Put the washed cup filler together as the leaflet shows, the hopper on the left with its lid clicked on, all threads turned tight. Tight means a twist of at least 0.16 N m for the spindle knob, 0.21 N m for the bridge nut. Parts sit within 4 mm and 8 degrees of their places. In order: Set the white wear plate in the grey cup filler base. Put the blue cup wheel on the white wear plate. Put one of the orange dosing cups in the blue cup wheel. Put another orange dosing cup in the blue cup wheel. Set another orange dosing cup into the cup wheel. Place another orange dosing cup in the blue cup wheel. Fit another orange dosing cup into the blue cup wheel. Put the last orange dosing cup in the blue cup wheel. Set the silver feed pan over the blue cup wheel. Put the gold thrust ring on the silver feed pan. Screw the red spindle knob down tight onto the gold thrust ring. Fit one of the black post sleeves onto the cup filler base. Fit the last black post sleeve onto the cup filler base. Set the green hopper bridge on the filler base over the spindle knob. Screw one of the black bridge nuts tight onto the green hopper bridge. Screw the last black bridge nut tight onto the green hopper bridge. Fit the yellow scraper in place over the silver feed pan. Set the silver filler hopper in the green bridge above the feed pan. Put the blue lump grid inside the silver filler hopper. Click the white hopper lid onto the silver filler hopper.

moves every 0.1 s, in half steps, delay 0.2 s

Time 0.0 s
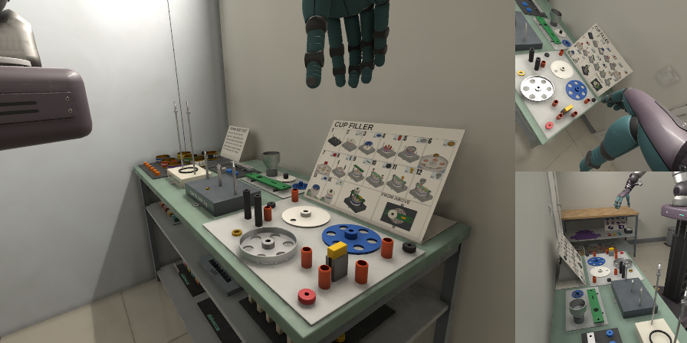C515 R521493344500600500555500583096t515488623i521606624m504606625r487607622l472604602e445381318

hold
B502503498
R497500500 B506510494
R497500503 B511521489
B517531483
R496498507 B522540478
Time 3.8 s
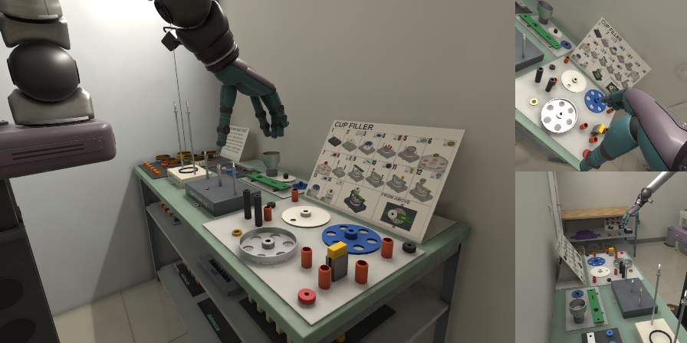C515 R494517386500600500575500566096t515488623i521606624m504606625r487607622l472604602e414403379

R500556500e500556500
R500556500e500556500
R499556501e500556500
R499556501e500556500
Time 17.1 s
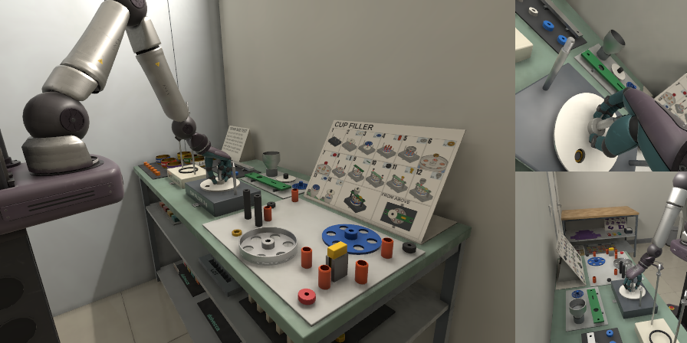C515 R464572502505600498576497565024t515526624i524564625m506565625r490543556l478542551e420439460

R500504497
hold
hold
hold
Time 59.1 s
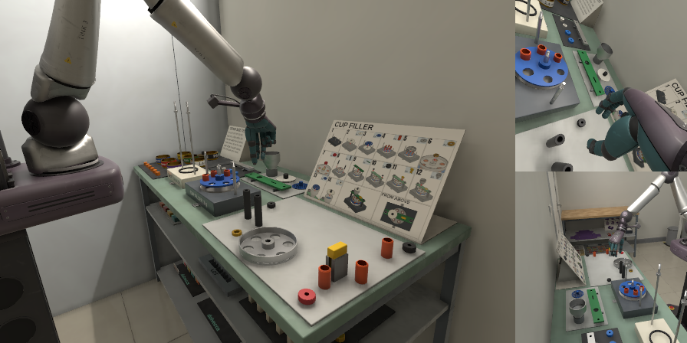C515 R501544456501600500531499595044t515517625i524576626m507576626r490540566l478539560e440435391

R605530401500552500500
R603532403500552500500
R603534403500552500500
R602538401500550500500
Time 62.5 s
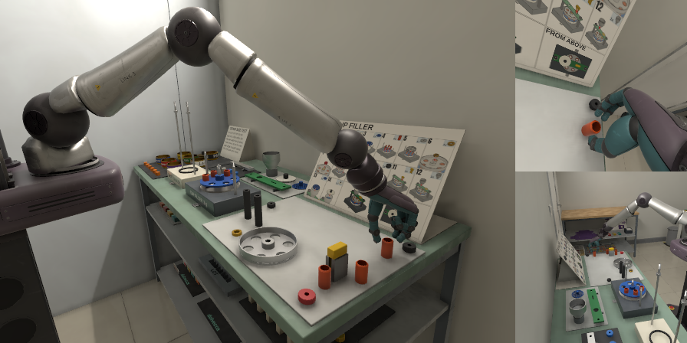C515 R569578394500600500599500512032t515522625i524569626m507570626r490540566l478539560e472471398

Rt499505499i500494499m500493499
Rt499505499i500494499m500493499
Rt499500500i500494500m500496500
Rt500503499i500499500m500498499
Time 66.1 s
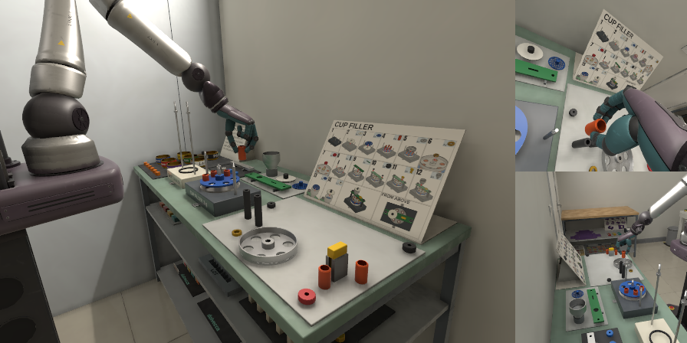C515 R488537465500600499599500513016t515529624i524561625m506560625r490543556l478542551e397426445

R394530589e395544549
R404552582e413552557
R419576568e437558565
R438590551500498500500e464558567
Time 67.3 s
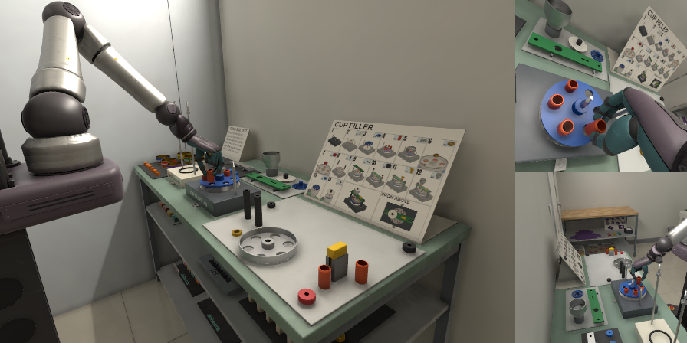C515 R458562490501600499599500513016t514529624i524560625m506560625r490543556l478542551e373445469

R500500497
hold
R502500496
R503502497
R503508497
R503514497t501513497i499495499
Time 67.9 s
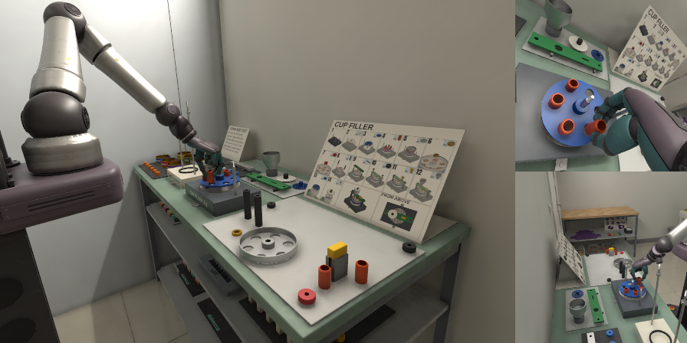C515 R458562490500600499599500514016t514529624i524560625m506560625r490543556l478542551e374446470

R502522496
R500526497
R500526497
R500522497
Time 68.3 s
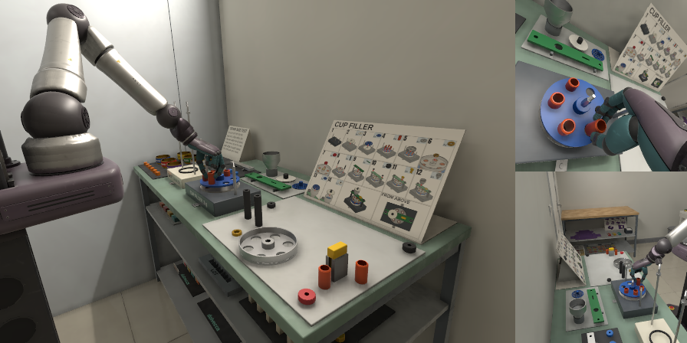C515 R459565490501600499599500513016t514529624i523560625m506560625r490543556l478542551e375447471

R500516497
hold
hold
hold
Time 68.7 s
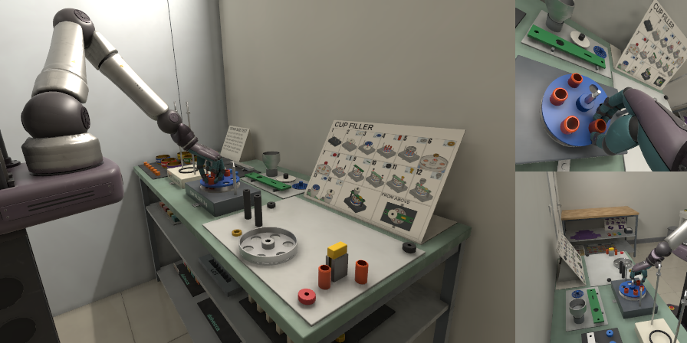C515 R459569490500600499599500514016t514529624i523560625m506560625r490543556l478542551e377449474

Rt501510497i499495498m500495498
R499496499t500504499i500498499m500498499
R500480497t500499500i500501500m500501500
R499458496t500497500i500503500m500503500
R503430492t500495500i500505500m500505500
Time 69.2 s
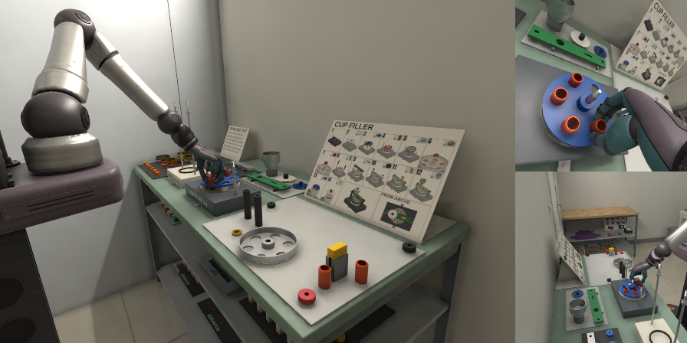C515 R459569490500600499599500514017t514529624i523560625m507560625r490543556l478542551e377449474

R506408483500502500500t500486500i500516500m500516500r500498503l500499503
R519396465500504500500t501491500i500513500m500514500r500498506
R533394442500508500500m500509500r500498506l501497504
R546408415501510501500r500500502l501498503
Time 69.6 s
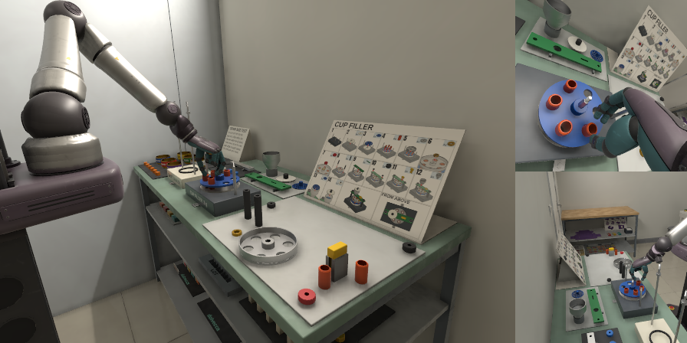C515 R459560490501600499599500513031t514522624i524568625m507568626r490542557l478541552e373444468

R558428396501512501500r500500502l501499503
R566452383500512500500r500500502
R570470376500514500500t500501500l500500502
R570484373500514500500r500500502l500500502
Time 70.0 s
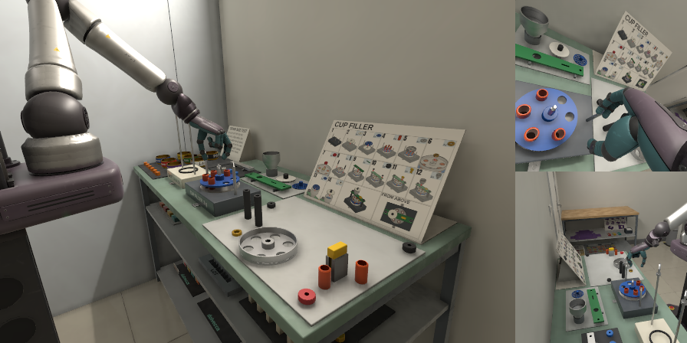C515 R466544479500600500600500509045t515517624i524576625m507577626r490541562l479539556e375434456

R572494372500514500500r500500502
R572502372499514499500r500500502
R572510372500514497500
R569514377500514497500
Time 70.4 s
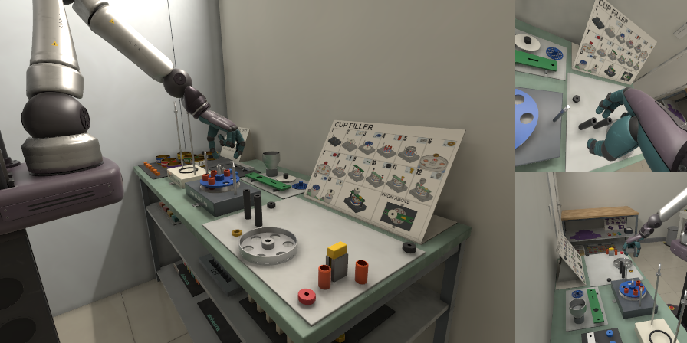C515 R476541462500600500600500502044t515517624i524576625m507577626r490540564l478539559e387427448

R567516382501514499500
R564518387500512500500
R561522390500512500500
R561524390500512500500
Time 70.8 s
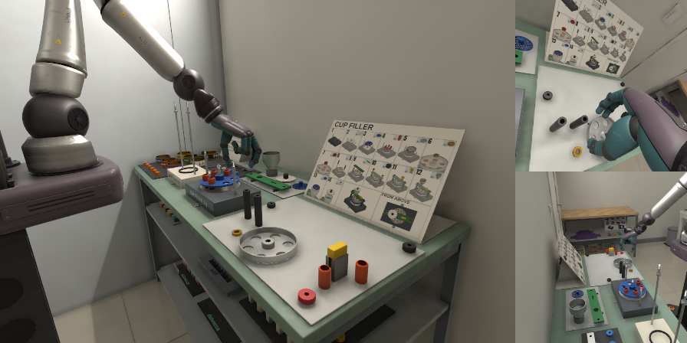C515 R487542442500600500600500495044t515517624i524576625m507577626r490540566l479539559e403425440

R561528387500514500500
R563530383501514499500
R564534382501514499500
R566538377501514499500
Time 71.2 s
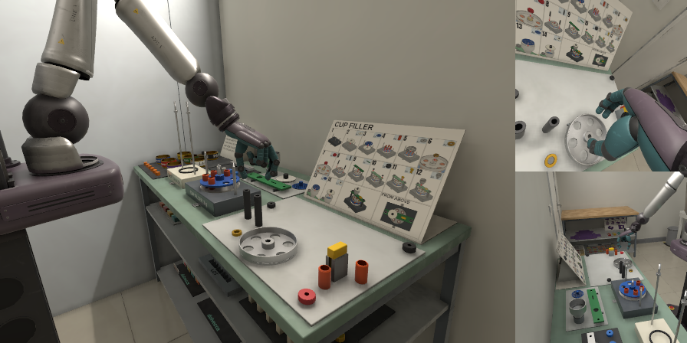C515 R497546425500600500599500488044t515517624i524576625m507577626r490540566l479539559e418425430

R567540376500514500500
R567544376500514500500
R567546376500514497500
R566550380500514497500
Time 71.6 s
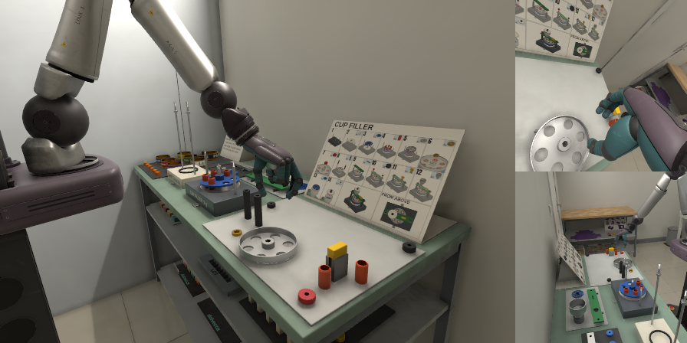C515 R508552407500600500598500481044t515517624i524576625m507577626r490540566l479539559e433429416

R564554382500514497500
R560556391500512500500
R548558411500510500500
R534558435
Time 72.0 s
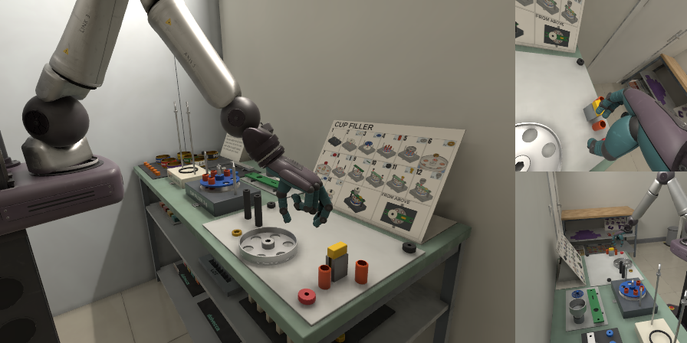C515 R521561385500600500596500473044t515517624i524576625m507577626r490540566l479539559e445436403

R518554461
R508548482
R500532494499502499500
hold
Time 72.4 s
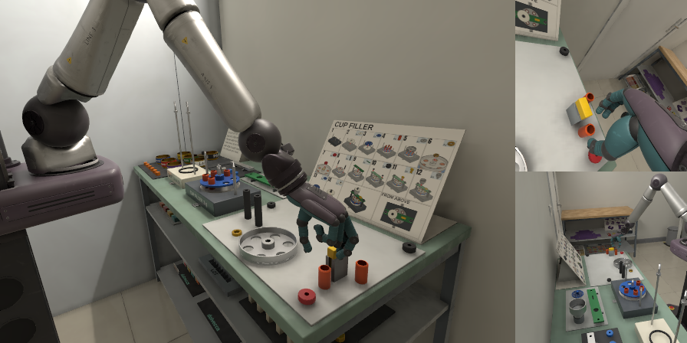C515 R528570373500600500595500469044t515517624i524576625m507577626r490540566l479539559e454445394

hold
hold
R497502500t500501500i500499500m500498500
R497516503t500505500i500495500m500494500
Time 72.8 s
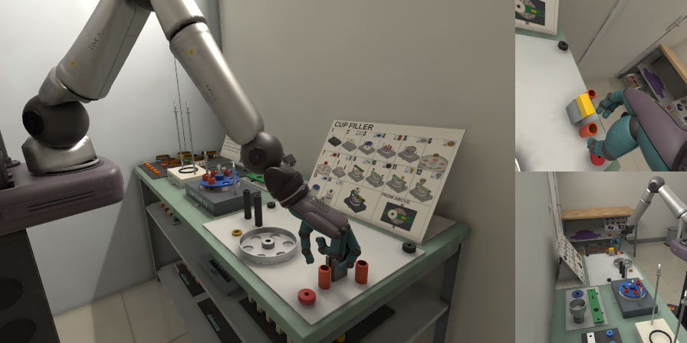C515 R528575372500600500595500468044t515517624i524576625m507577626r490540566l479539559e457448393

R496532504501500499500
R496536504t500505500i500496500m500494500
R496530501t500504500i500496500m500494500
R496518501t500504500i500496500m500494500
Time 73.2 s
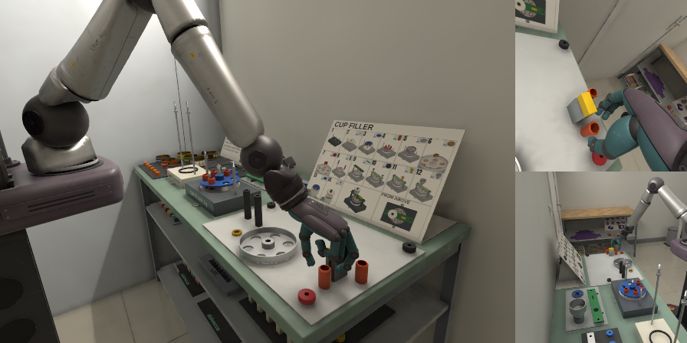C515 R528577372500600500595500468036t515521624i524572625m507572626r490540566l479539559e458450393

Rt500504500i500496500m500494500
R499502501500500500500t500504500i500496500m500494500
Rt500504500i500496500m500494500
Rt500505500i500496500m500494500
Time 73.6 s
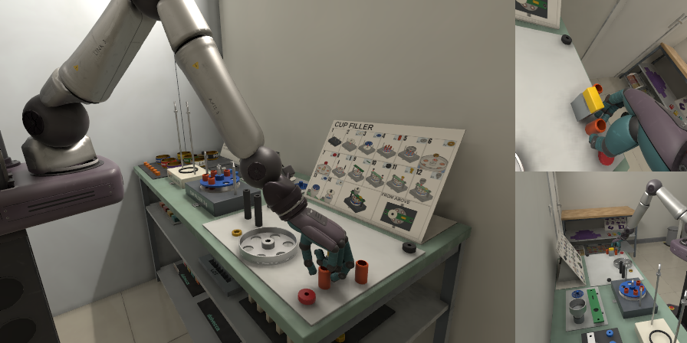C515 R528581372501600500595500468026t515525624i524568625m507565626r490540566l479539559e460452392

R497498500t499500500i500495500m500499499
Ri500495500
Ri500495500
Ri500495500
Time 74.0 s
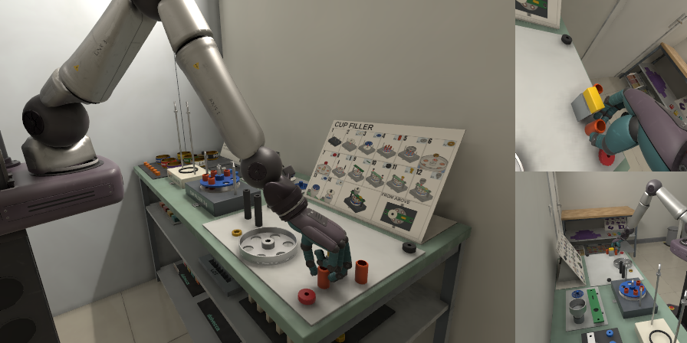C515 R528581372500600500595500468020t515527625i524563625m507561626r490540566l479539559e460453393

Rt501506499i500498499m500498499
R499488501t501512497i499497498m499496498r500500498l500501499
R499472501t502516496i499495498m499494498r500500497l501500497
R499444501t501512497l501501497
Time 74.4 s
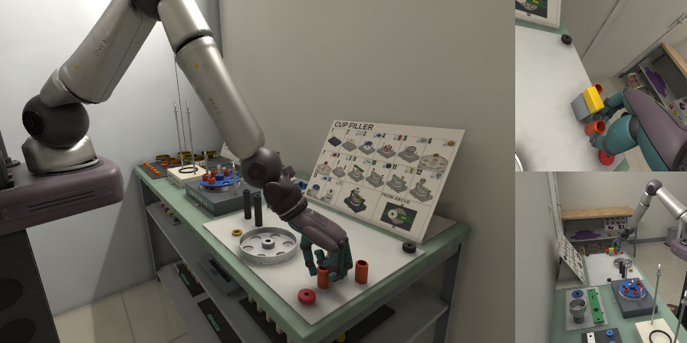C515 R528581372500600500595500468019t515527625i524560626m507561625r490540566l479539559e460453393

R497416500t500508498m500495498r500500497
R490396515500496500500m500495498r500500497l501501498
R478392543500488500500l500500498
R462402574500478500500i499495498r500500497l500500498
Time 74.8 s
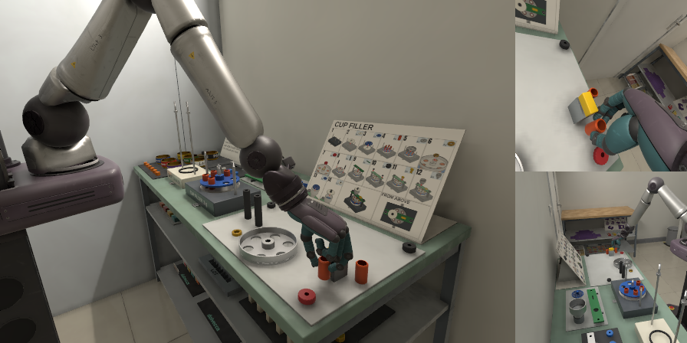C515 R528574372500600500595500468016t515529624i524561626m506561625r490540563l479540556e456448393

R451416596500470500500
R444430610500466500500t501509498r500501497l500501498
R443440617500464500500t501511497l500501498
R441448621499464501500t501512497i499495498m500495498r500501498
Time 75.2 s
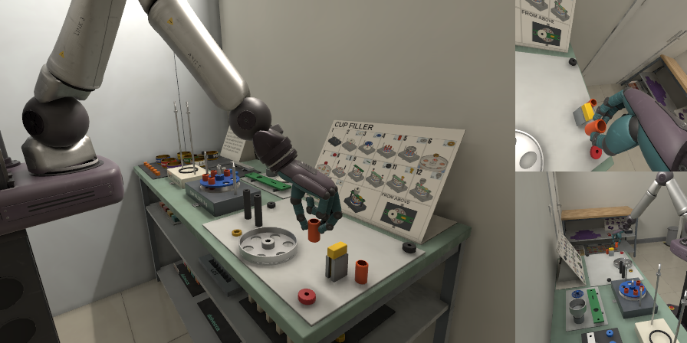C515 R524560380501600500597500475017t515529624i524560625m506560625r490540560l479540554e444436396

R440452623499462501500t501510497r500501498l500501498
R438456624500462500500t501509498i499496499m500496499
R438460624500462500500i499495499r499501499
R438464624500462500500t501511498m500495498r499502499
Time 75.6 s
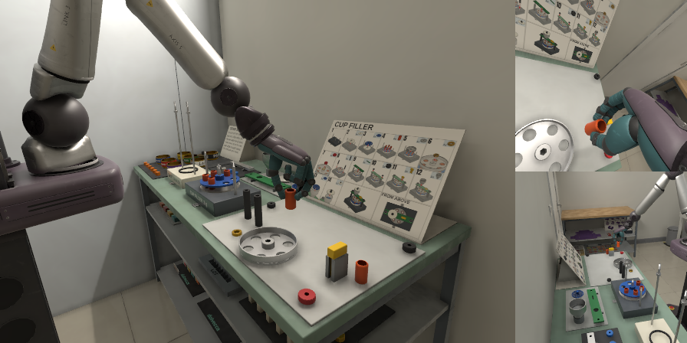C515 R516550398501600500600499494016t515529624i524560625m506560625r490541557l478541552e432428400

R440466626500462500500t501512497i499493498m500494497
R438468627501462501500t501509498i499495498m500495498r500501500
R438472627500460503500
R438474627499460501500t501510497
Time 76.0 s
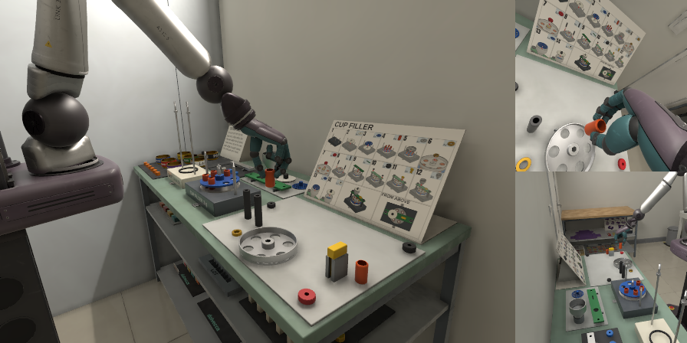C515 R505543421501600499598499518016t515529624i524560625m506560625r490543556l478542550e422424403

R438476627500460500500
R438480630500462500500t500509498
R437484628501462501500
R438486630500462503500
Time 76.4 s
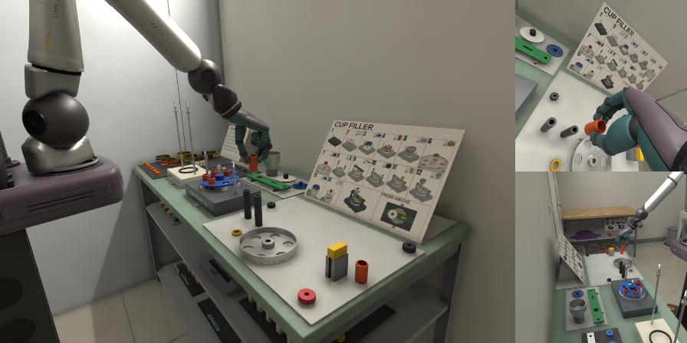C515 R495539441501600499592500539017t515529624i524560625m506560625r490543556l478542550e416422406

R438490630501460501500
R438496630500460500500
R437504628500460500500
R438516624500462500500
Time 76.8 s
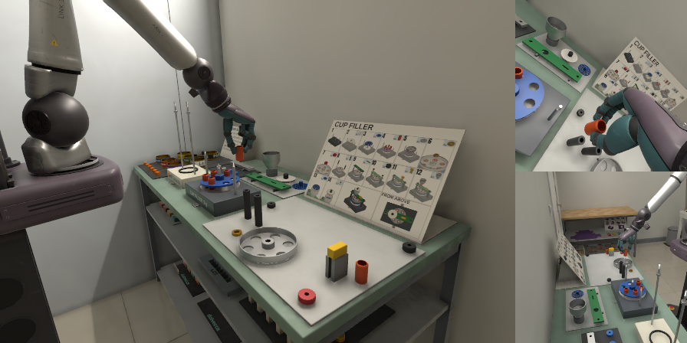C515 R485536462500600498582501558017t515529624i523560625m506560625r490543556l478542550e414421409

R443532617500466500500
R452550595501472501500
R467562564501480501500
R482566533
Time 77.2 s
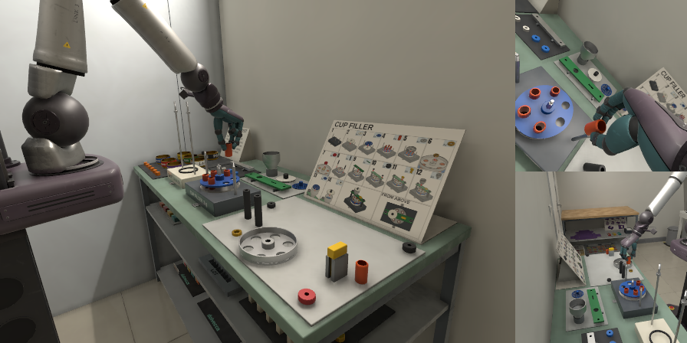C515 R475538483501600498567501574017t515529624i523560625m506560625r490543556l478542550e418422416

R491566514
R497564503500498500500
R499564499
R500562497
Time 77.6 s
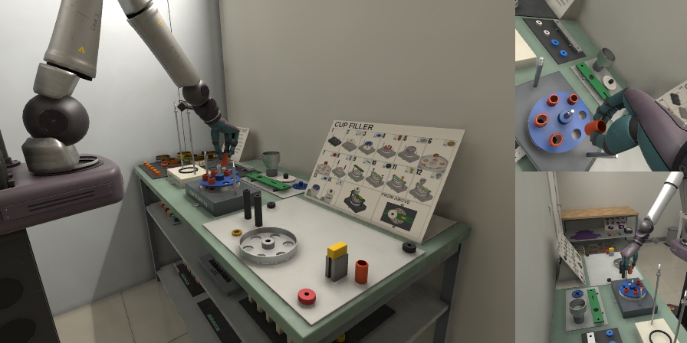C515 R471549491500600498561501579017t515529624i523560625m506560625r490543556l478542550e425426426

R499556496
R499542496
hold
R499510499
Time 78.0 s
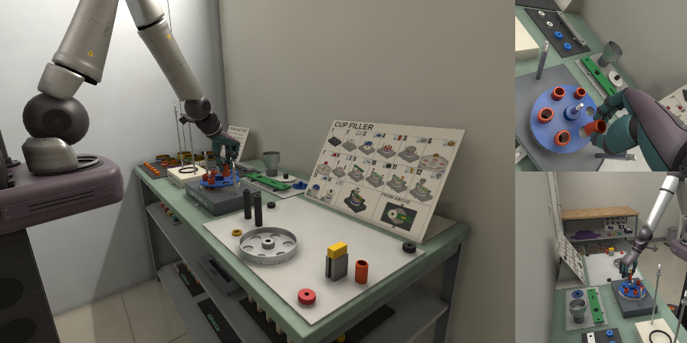C515 R471559491500600498560502580017t515529624i523560625m506560625r490543556l478542550e430430434

hold
hold
hold
hold
